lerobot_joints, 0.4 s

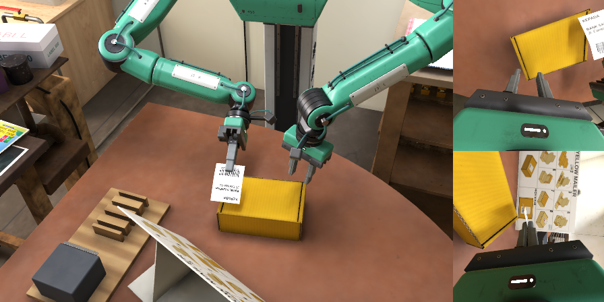R joints 65 23 -105 108 -7 -82 13, 600 -19 161, 90 7 -43, 43 2 90, 0. L joints 94 36 -118 98 93 -57 37, 591 163 169, 2 -13 -99, -38 -92 12, 36. Torso joints 705. Base. Camera 1429 283 1011, -70 -26 -67, -29 96 -7
{"right_j1.pos": 64.5, "right_j2.pos": 23.0, "right_j3.pos": -105.4, "right_j4.pos": 107.9, "right_j5.pos": -7.3, "right_j6.pos": -82.0, "right_j7.pos": 13.5, "right_grip.pos": 0, "left_j1.pos": 94.0, "left_j2.pos": 36.2, "left_j3.pos": -117.9, "left_j4.pos": 97.8, "left_j5.pos": 93.1, "left_j6.pos": -57.0, "left_j7.pos": 36.9, "left_grip.pos": 32, "t1.pos": 704.5, "forward.pos": 0.0, "left.pos": 0.0, "turn_left.pos": 0.0}

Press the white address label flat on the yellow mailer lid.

{"right_j1.pos": 60.9, "right_j2.pos": 15.0, "right_j3.pos": -106.3, "right_j4.pos": 103.5, "right_j5.pos": -9.3, "right_j6.pos": -85.0, "right_j7.pos": 13.7, "right_grip.pos": 0, "left_j1.pos": 92.5, "left_j2.pos": 26.0, "left_j3.pos": -117.2, "left_j4.pos": 89.9, "left_j5.pos": 93.0, "left_j6.pos": -59.3, "left_j7.pos": 50.8, "left_grip.pos": 32, "t1.pos": 705.7, "forward.pos": 0.1, "left.pos": -0.1, "turn_left.pos": 0.0}
